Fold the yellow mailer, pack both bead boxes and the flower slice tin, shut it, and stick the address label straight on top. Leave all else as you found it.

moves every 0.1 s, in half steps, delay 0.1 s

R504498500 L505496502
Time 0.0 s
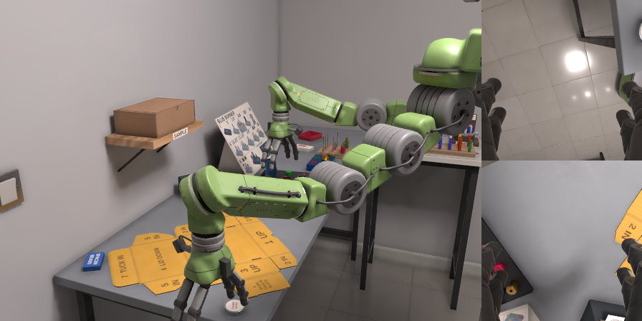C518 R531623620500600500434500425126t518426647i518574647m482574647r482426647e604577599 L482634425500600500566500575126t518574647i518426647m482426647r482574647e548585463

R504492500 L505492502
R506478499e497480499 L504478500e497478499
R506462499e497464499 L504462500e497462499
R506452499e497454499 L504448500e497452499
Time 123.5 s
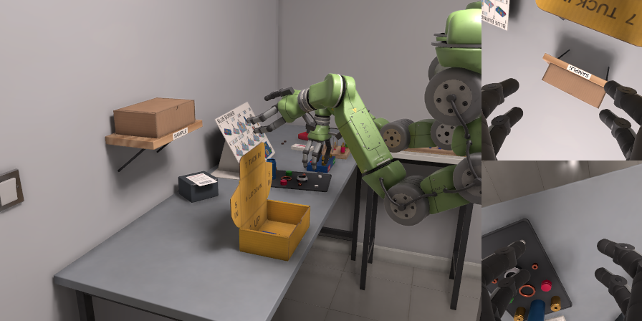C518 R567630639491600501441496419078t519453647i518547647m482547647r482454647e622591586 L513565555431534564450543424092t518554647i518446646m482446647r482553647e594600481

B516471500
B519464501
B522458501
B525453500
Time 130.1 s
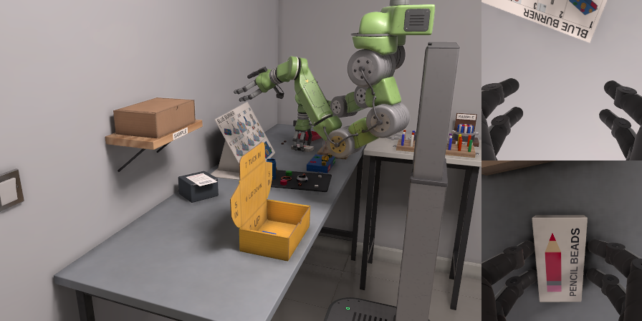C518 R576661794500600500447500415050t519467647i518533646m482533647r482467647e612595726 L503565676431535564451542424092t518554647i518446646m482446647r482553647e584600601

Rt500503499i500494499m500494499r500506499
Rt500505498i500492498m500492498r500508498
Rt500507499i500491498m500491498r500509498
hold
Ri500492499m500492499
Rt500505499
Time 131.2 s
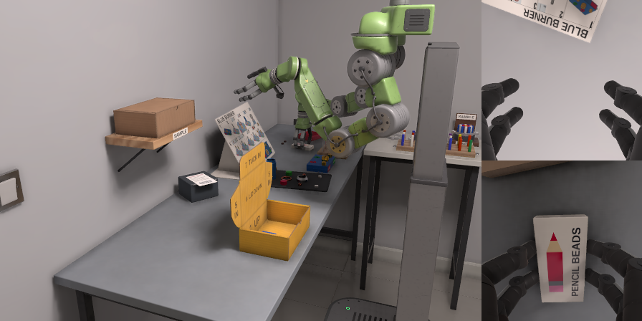C518 R576657794500600500447500415048t519468646i518532646m482532646r482468646e612594726 L503565677431535564451542424092t518554647i518446646m482446647r482553647e584600601

R500446496
R501472497500500500500
hold
hold
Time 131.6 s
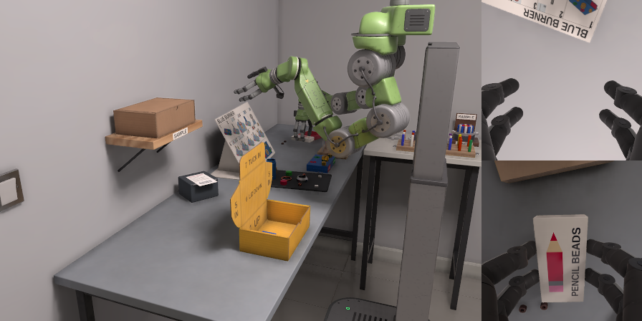C518 R576648794500600500446500416048t519468646i518532646m482532646r482468646e612592726 L503565676431535564451542424092t518554647i518446646m482446647r482553647e584600601

hold
R484472468510496493500 L482482469515486490500
R470444439522490487500e488522439 L464466440528472480500
R465432424528488484500 L457458427533468477500
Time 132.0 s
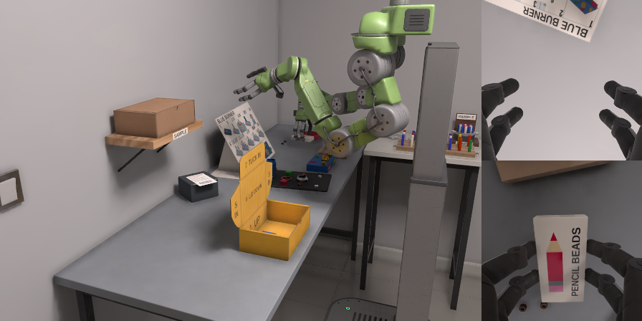C518 R574645791503600505448506414048t519468646i518532646m482532646r482468646e611594719 L500563673428534561459550424092t518554647i518446646m482446647r482553647e583599600

R465434424525490483500 L457458427535468476500
R464436427524490481500 L456458430535468476500
R465442435523490484500 L459462440530468479500
R480464461515494490500 L476476465518480487500
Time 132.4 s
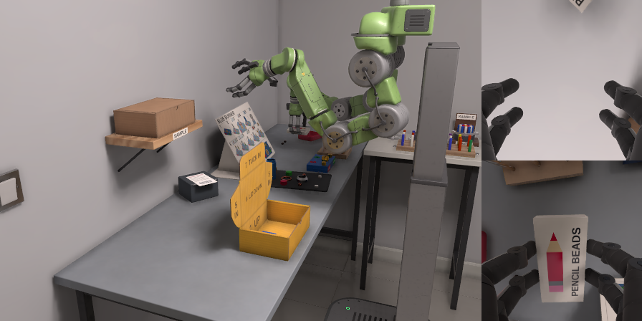C518 R566631776514596525458529414048t519468646i518532646m482532646r482468646e608595706 L490554657421533552487573433092t518554647i518446646m482446647r482553647e578594600

R496486487504498496500 L494490487
hold
hold
hold
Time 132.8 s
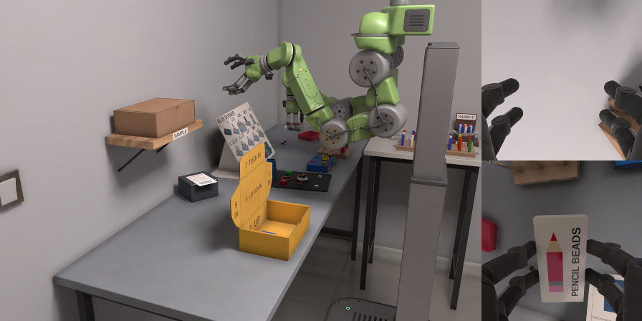C518 R564628773517594530460534415048t519468646i518532646m482532646r482468646e608595705 L487552655420534549494577437092t518554647i518446646m482446647r482553647e577593600

R501498497
B499502500
B497507500
B493514500
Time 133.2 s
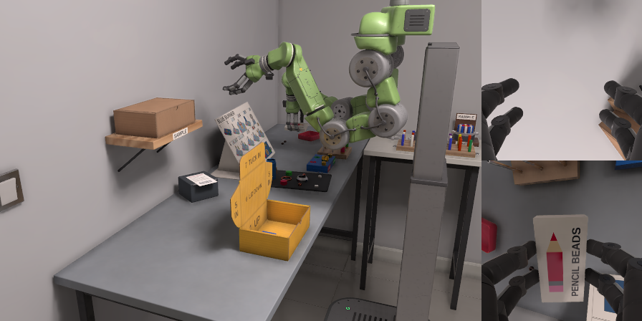C518 R564628773517594529460534415048t519468646i518532646m482532646r482468646e608595704 L487553655420534549494577436092t518554647i518446646m482446647r482553647e577593599

B488522500
B484530500
B482536499
B479542499
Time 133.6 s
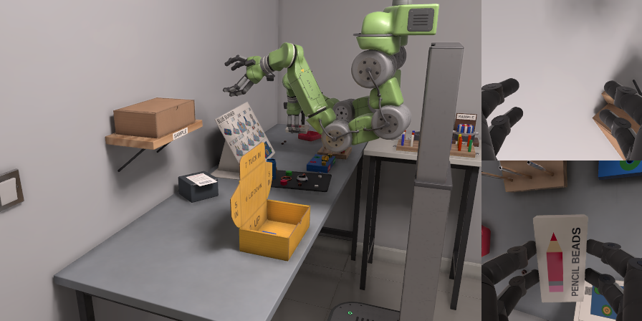C518 R565628761517594529460533415048t519468646i518532646m482532646r482468646e609595690 L488553643420534549494577436092t518554647i518446646m482446647r482553647e579593585

B476548500
B473553500
R501498497 B471556500
B470559499
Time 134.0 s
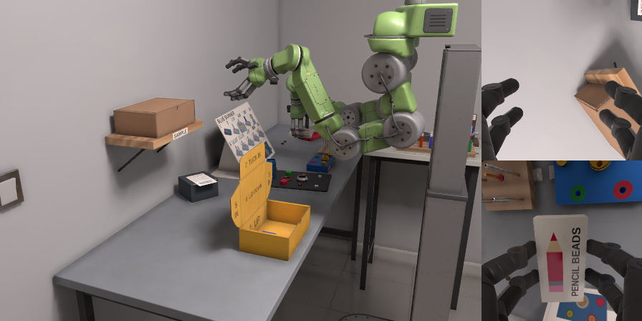C518 R567628737517594529460534415048t519468646i518532646m482532646r482468646e611595665 L490553619420534549494577436092t518554647i518446646m482446647r482553647e580593561

B469561499
B468562500
B467563500
B468563500
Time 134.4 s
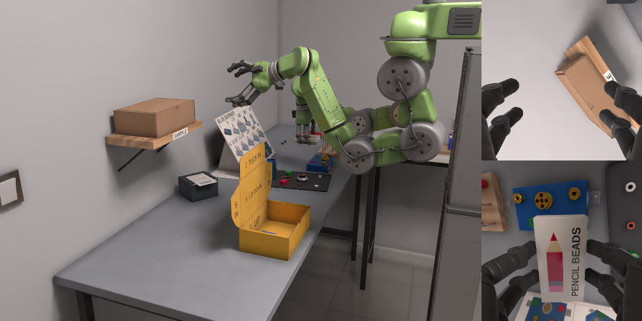C518 R569628707517594529460534415048t519468646i518532646m482532646r482468646e613595635 L492552589420534549494577436092t518554647i518446646m482446647r482553647e582593530

B469561499
B470558500
B472555500
B475550500
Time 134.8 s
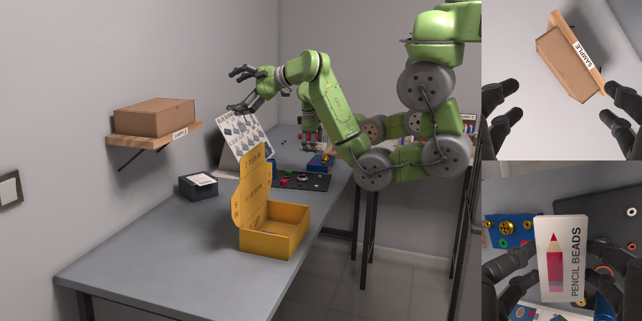C518 R572628677517594530460534415048t519468646i518532646m482532646r482468646e615595607 L494553559420534549494577437092t518554647i518446646m482446647r482553647e584593502

B477545499
B480539499
B483533500
B486527500
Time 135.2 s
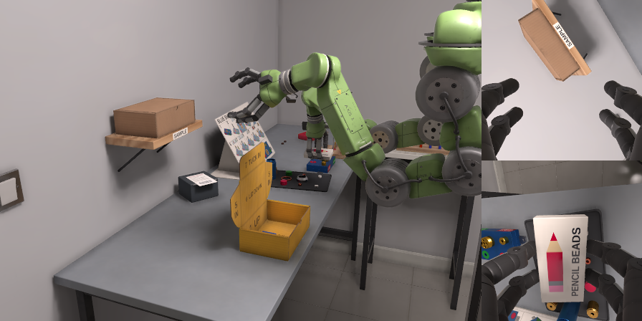C518 R573627656517594530460534415048t519468646i518532646m482532646r482468646e616595587 L495552538420534549494577437092t518554647i518446646m482446647r482553647e585593483

B490519500
B494511500
hold
hold
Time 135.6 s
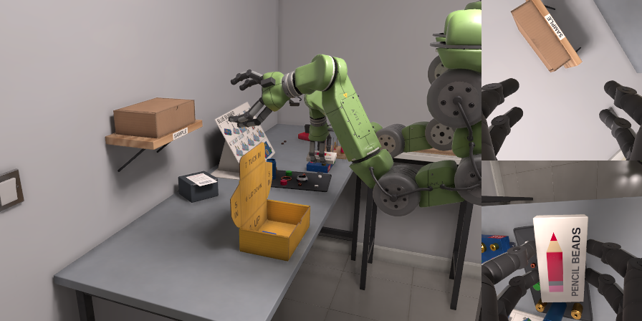C518 R574627648517594530460534415048t519468646i518532646m482532646r482468646e617595581 L496552530420534549494577437092t518554647i518446646m482446647r482553647e586593476

hold
hold
hold
hold
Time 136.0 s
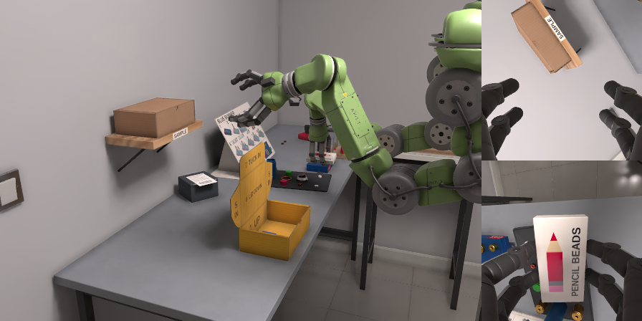C518 R574628649517594529460534415048t519468646i518532646m482532646r482468646e617595581 L496553532420534549494577436092t518554647i518446646m482446647r482553647e586593476

L503498492
hold
hold
R499500494
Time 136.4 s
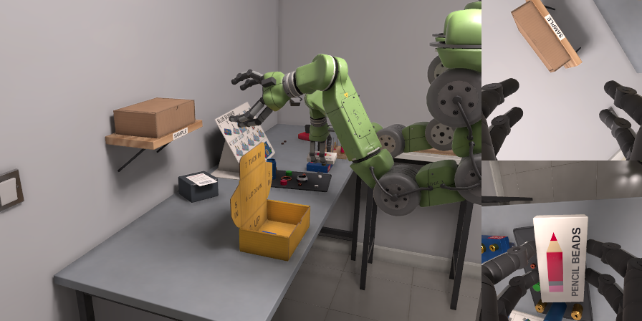C518 R574628648517594529460534415048t519468646i518532646m482532646r482468646e617595581 L496552531420534549494577437092t518554647i518446646m482446647r482553647e586593476

R483502457495500503500
R466504418492500506500
R459506400492498506500
R456508397489498505500
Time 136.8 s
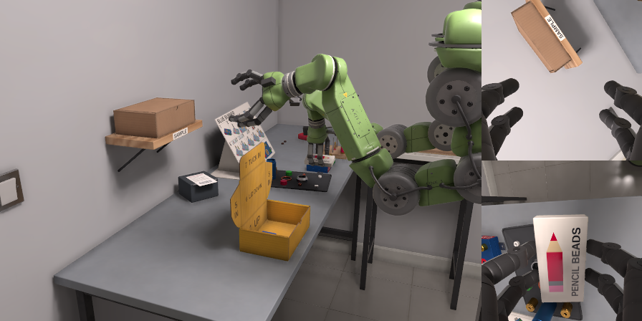C518 R569629638514596526459530414048t519468646i518532646m482532646r482468646e618594575 L496553531420534549494577436092t518554647i518446646m482446647r482553647e586593476

R455510400489498505500
R455512400487498506500
R457510401487500506500
R459506400488500508500
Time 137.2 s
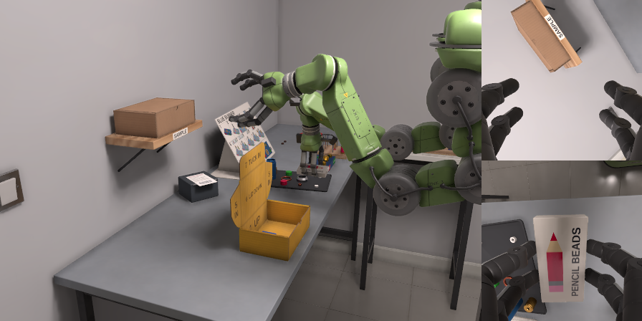C518 R559631616510598519460521411048t519468646i518532646m482532646r482468646e618592568 L496553531420534549494577436092t518554647i518446646m482446647r482553647e586593476

R460504397488498508500
R460504397487498506500e493494477
R458502398487498506500e488496479
R457504401487500506500e484496481
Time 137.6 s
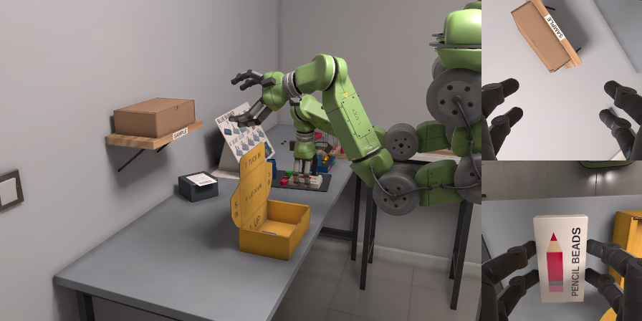C518 R549633594505599512460513409048t519468646i518532646m482532646r482468646e617590563 L496553531420534549494577436092t518554647i518446646m482446647r482553647e586593476

R456508401487500506500
R453514405489498505500
R446522409489498505500
R447524419489500505500
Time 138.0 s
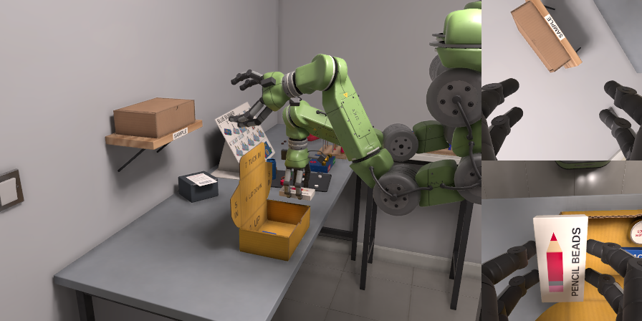C518 R539635573502600504460504408048t519468646i518532646m482532646r482468646e611590559 L496553531420534549494577436092t518554647i518446646m482446647r482553647e586593476

R467516452
R489504483
hold
hold
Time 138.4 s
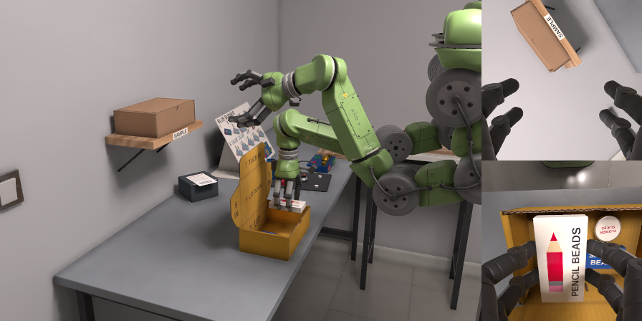C518 R532638564500600500460500408048t519468646i518532646m482532646r482468646e608590557 L496553531420534549494577437092t518554647i518446646m482446647r482553647e586593476

R503498501
hold
R500500500
R501500502
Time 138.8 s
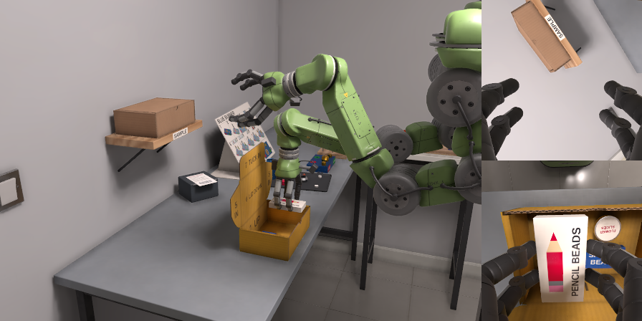C518 R533638564500600500460500408048t519468646i518532646m482532646r482468646e608590558 L496553531420534549494577436092t518554647i518446646m482446647r482553647e586593476

hold
hold
hold
R492530502500510500500
R485562505500518500500
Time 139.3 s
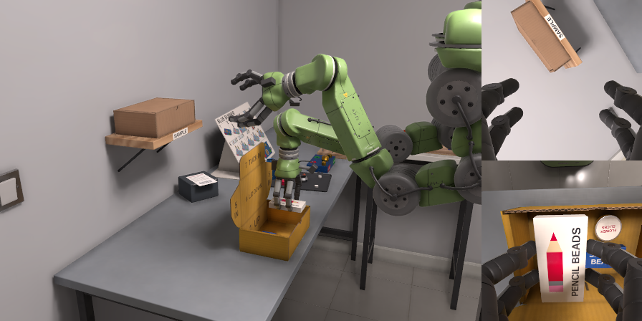C518 R532639564500600500459500409048t519468646i518532646m482532646r482468646e608591558 L496552531420534549494577437092t518554647i518446646m482446647r482553647e586593476

R491574504500516500500
R502570499
R508556498
R508542498
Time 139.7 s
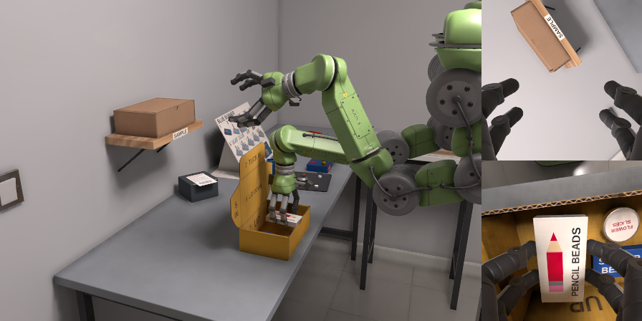C518 R531655565501600500451500413048t519468646i518532646m482532646r482468646e608596558 L496553531420534549494577436092t518554647i518446646m482446647r482553647e586593476

R506530499
R503522501
R500512500
hold
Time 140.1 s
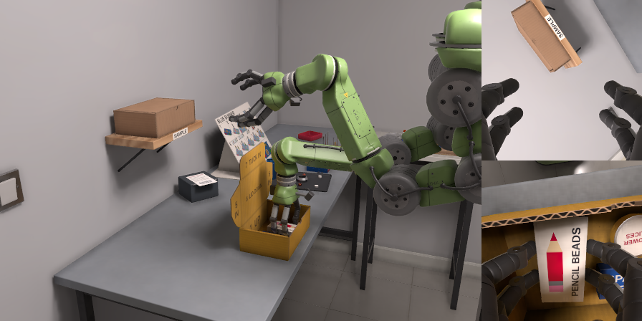C518 R531661565500600500451500413048t519468646i518532646m482532646r482468646e608598558 L496552531420534549494577437092t518554647i518446646m482446647r482553647e586593476

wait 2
Rt500503500i500496500m500496500r500504500
Rt500499500i500499500m500499500r500500501
Ri500501500m500501500r500499500
Rt500498500i500502500m500502500r500499500
Rt500498500i500503500m500503500r500498499
Rt500497500i500503500m500503500r500497500
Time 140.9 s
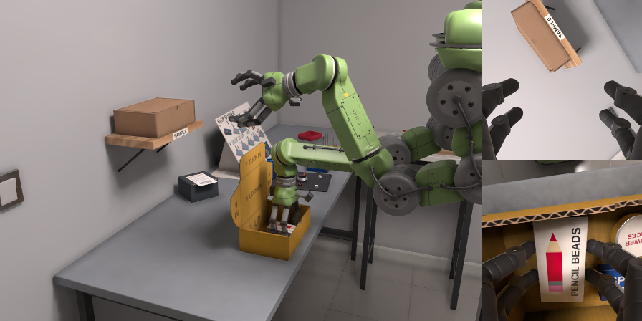C518 R531661565500600500451500413053t519465646i518534646m482533646r482466646e608598558 L496553531420534549494577437092t518554647i518446646m482446647r482553647e586593476

Rt500497500i500504500m500505500r500495500
Rm500505500r500495500
Rm500505500r500495500
Rm500504500r500496499
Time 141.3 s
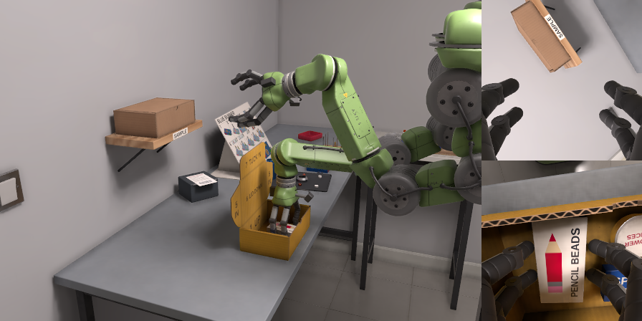C518 R531661565500600500451500413059t519463646i518537646m482538646r482462646e608598558 L496553531420534549494577437092t518554647i518446646m482446647r482553647e586593476

Rm500502500
Rm500499500
hold
Rr500501500
hold
Rt500505500i500495500m500495500r500505501
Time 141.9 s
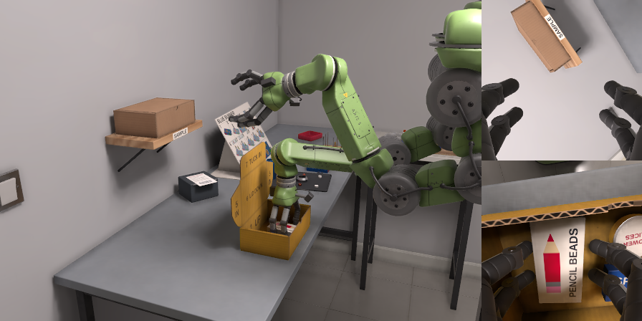C518 R531661565500600500451500413059t519463646i518538646m482538646r482460646e608598558 L496553531420534549494577437092t518554647i518446646m482446647r482553647e586593476

Rt500511500i500489500m500489500r500511501
Rm500489500r500512501
Rt500501500i500499500m500495500r500506500
Rt500502499i500496499r500502499
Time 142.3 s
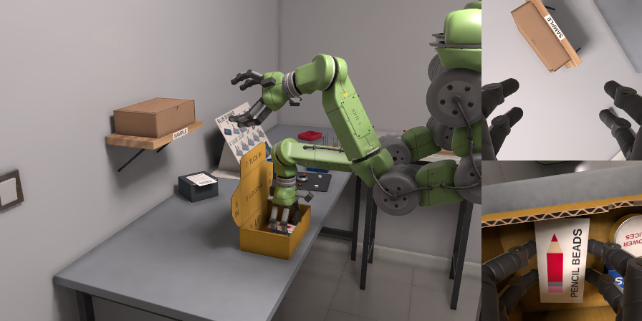C518 R531661565500600500451500413049t519468647i518533647m482532647r482467647e608598558 L496553531420534549494577437092t518554647i518446646m482446647r482553647e586593476

Rt500506498i500491498m500492498r500507498
Rt500508498i500490498m500491498r500508498
Rt500507499
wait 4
R500498500500498500500
R495498503500494500500
R489498505500490500500
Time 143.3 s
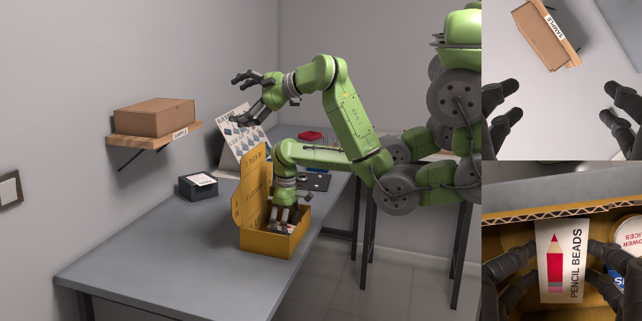C518 R531661565500600500453500412048t519469647i518532646m482531647r482467646e607598558 L496553531420534549494577437092t518554647i518446646m482446647r482553647e586593476

R487498506500488500500
R493500504500490500500
hold
R503498501
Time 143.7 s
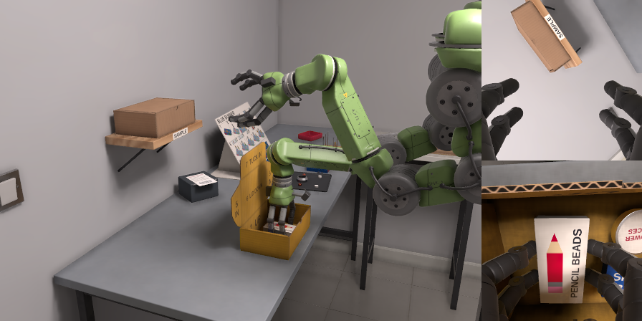C518 R528661566500600500459500409048t519469647i518532646m482531647r482467646e605597558 L496553531420534549494577436092t518554647i518446646m482446647r482553647e586593476

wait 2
Rt500503499i500495499m500496499r500504499
Rt500501500i500499500m500499500r500501500
Rt500499500i500501500m500501500r500499500
Rt500498500i500502500m500502500r500498500
Rt500498500i500502500m500502500r500498500
Rt500497500i500503500m500503500r500497500
Rt500495500i500504500m500505500r500496500
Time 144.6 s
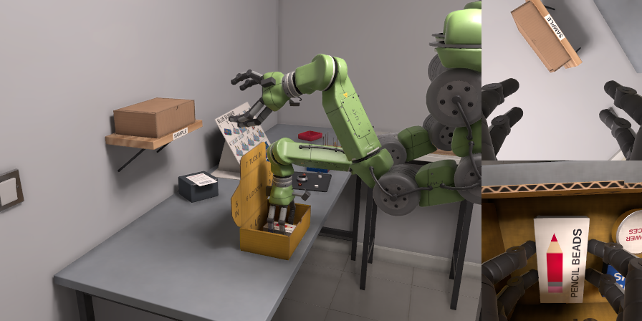C518 R528661566500600500459500409053t519466647i518535647m482534647r482465646e605597558 L496553531420534549494577437092t518554647i518446646m482446647r482553647e586593476

Rt500496500r500497500
hold
hold
hold
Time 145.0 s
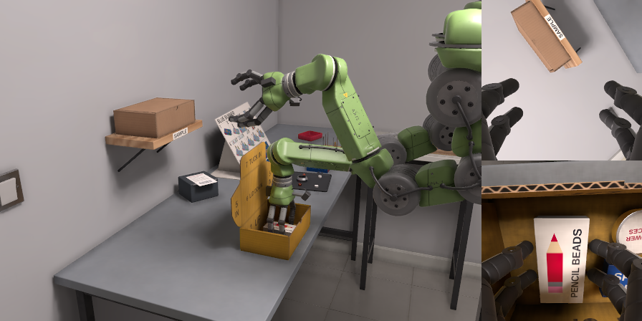C518 R528661566500600500459500409061t519462647i518538647m482538647r482462646e605597558 L496553531420534549494577437092t518554647i518446646m482446647r482553647e586593476

hold
R502460499t500506500i500494500m500494500r500506500 L509506513479508506500t500496500i500507500m500505500r500494500
R504422498t500511500i500489500m500489500r500511500 L513516527457518512500t500491500i500512500m500511500r500489500
R504406498t500512500i500488500m500488500r500512500 L515518535449522514500t500490500i500513500m500511500r500488500
R508408498498500501500t500511500i500488500m500488500r500512500 L514520533449522514500t500492500i500513500m500511500r500488500
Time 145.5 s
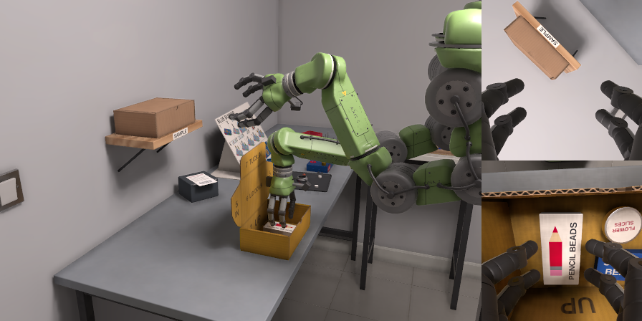C518 R529648566500600500459500409043t519471647i518530647m482530647r482470647e606593558 L498556535422541548481558421075t518546647i518455646m482455647r482545647e585592479

R527412505487500509500t500504499i500495499m500495499r500505499e525484510 L512520530451524513500t500495500i500513500m500512500r500488500
R546420513473500518500t500502500i500499500m500498500r500501500 L512522528450528511500t500495500i500512500m500512500r500488500
R549442527460498522500t500501500i500499500m500498500r500501500 L512522528452530511500t500494500i500512500m500512500r500488500
R538470541451498522500t500505499i500493499m500493499r500506499 L511520526452530511500t500490500i500512500m500512500r500488500
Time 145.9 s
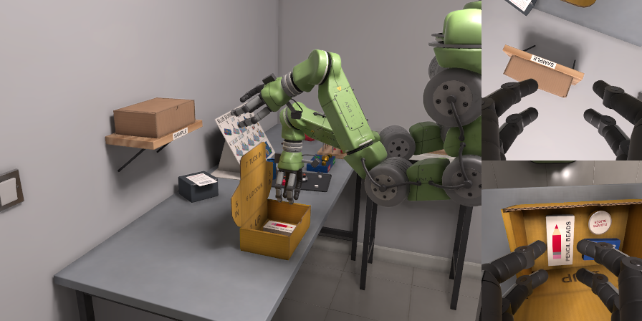C518 R536632568488598483460479411033t519476647i518525646m482524646r482475646e616591562 L500561541427551546460523411054t518539647i518469646m482468647r482531647e583589483

R520506550445496520500t500502500i500498500m500498500r500501500 L509522527453530508500t500488500i500504500m500507500r500495500
R507532550447496515500t500502500i500498500m500498500r500502500 L503522525454532507500t500488500i500504500m500506500r500495500
R500528531466498508500t500499501i500501501m500502501r500499501 L501522524454534507500t500499500i500502500m500503500
L504522521456536506500t500497499i500510498m500510498r500490498
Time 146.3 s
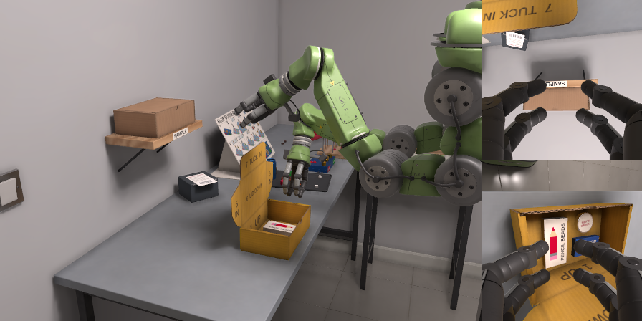C518 R538635577478584450466446423027t519479646i518522646m482521646r482478646e618593570 L501566547434562542439489421035t518527647i518476646m482476647r482524647e580586487

Rm500501500 L508518516458536505500t500495500i500502500m500502500r500498500
R506496495 L509514513457536503500t500495499i500502500m500504499r500497499
L508516516458538501500t500499500i500497501m500497501r500503501
L507518519458540501500t500499500i500500501m500499500r500501500
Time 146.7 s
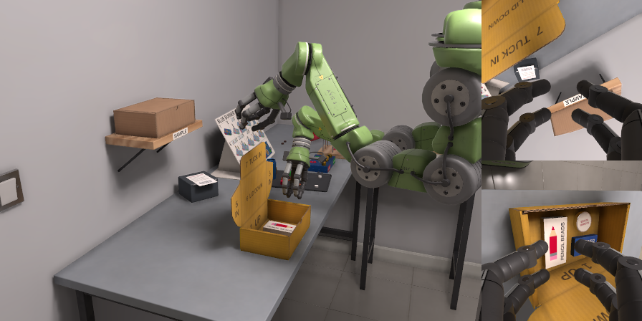C518 R538635576478584450466446423028t519478647i518522647m482522647r482478647e618593570 L503571551444574538421466449028t518523646i518480646m482480646r482520646e576581492

L504520518460540500500i500498501m500498501r500502501
L504520518461540497500m500499500
L506522517462540494500t500499500i500499500m500499500
L510522515463540494500
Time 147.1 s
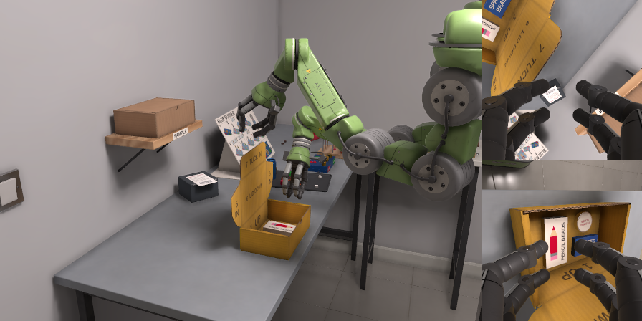C518 R538635576478584450466446423028t519478647i518522647m482522646r482478647e618593570 L503576555456585529410458487028t518522646i518478647m482479647r482522647e572575497

L511526513464542491500
L511532513465542488500
L511536513466542486500
Re496502502 L508536512468540485500e483464524
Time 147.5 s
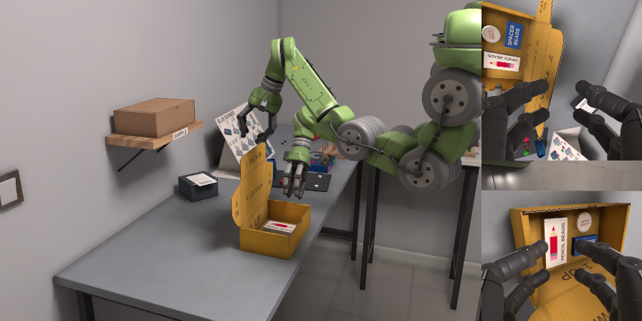C518 R538635576478584450466446423028t519478647i518522647m482522646r482478647e618593570 L506583558471594516409467526028t518522646i518478647m482478647r482522647e569568503

L505522506479524490500
L504508500494508496500
hold
hold
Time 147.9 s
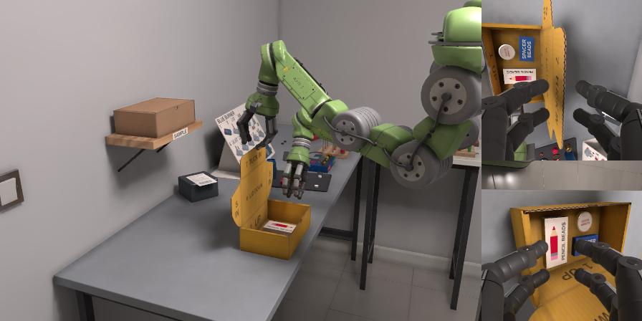C518 R538635576478584450466446423028t519478647i518522647m482522646r482478647e618593570 L507587559477597510412475539028t518522646i518478647m482478647r482522647e568565504

hold
hold
hold
R501500497
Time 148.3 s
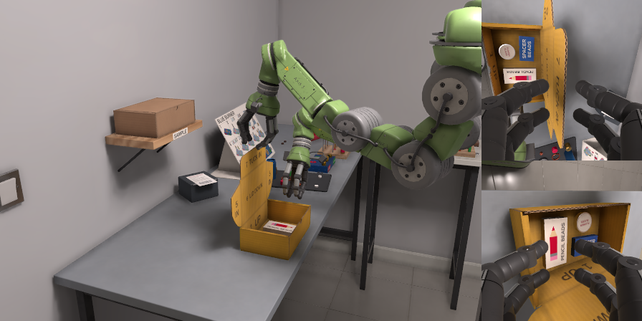C518 R538635576478584450466446423028t519478647i518522647m482522646r482478647e618593570 L507587559477597510412474539028t518522646i518478647m482478647r482522647e568565504

hold
hold
hold
R500514500 L499508498
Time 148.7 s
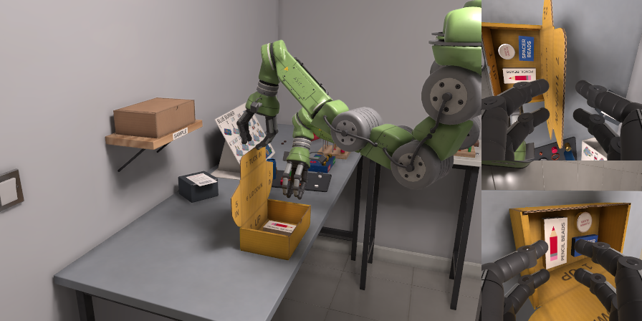C518 R538635576478584450466446423028t519478647i518522647m482522646r482478647e619593570 L507587559476597510411474539028t518522646i518478647m482478647r482522647e568565504

R499530503 L494520501
R501534502 L491526504
R500526500 L493526504
R502514499 L494526501
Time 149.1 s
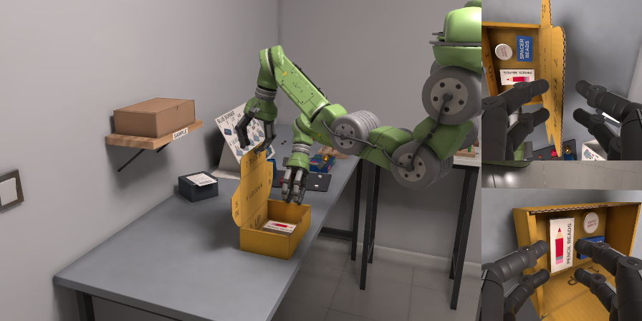C518 R538641577478584450466446423025t519481646i518522647m482522646r482480646e618596570 L505592560477597510411474539028t518522646i518478647m482478647r482522647e567568505

R503510496 L495522503
Rt500495501 L496514500
Rr500495502 L497504499
Rt500494502r500494502
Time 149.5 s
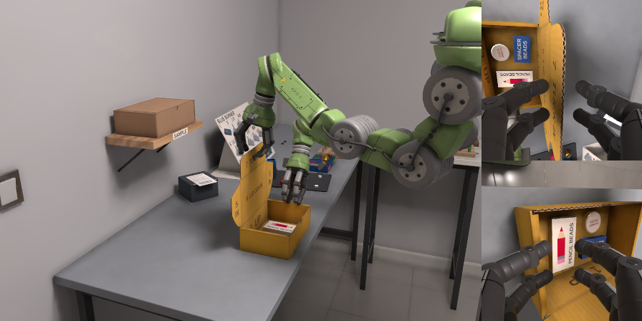C518 R538642577478584451466446423024t519482645i518522647m482522646r482482645e618596570 L504595561476597510411474539028t518522646i518478647m482478647r482522647e566570505

Rt499493502r500493502
Rt499492502
Rt499492502r500492502
Rt500491503r500492503
Rr500491503 L500498500
Rt500491503
Rt500491502r500491502
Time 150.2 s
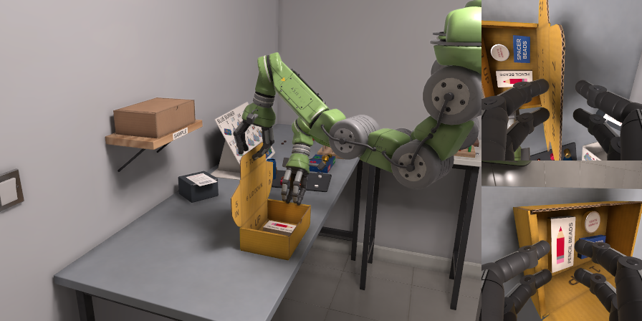C518 R538641577478584451466446423026t518480646i518522647m482522646r482480646e618596570 L504595561476597511411474539028t518522646i518478647m482478647r482522647e566570505

Rt500490502r500491502
hold
Rr500490503 L504500498t500496500i500505500m500505500r500495500
Rt499490503 L513502494501500502500
L520502490t500496500i500505500m500505500r500494500
Rt499489503r500490503 L522502489501500502500t500496500i500505500m500505500r500494500
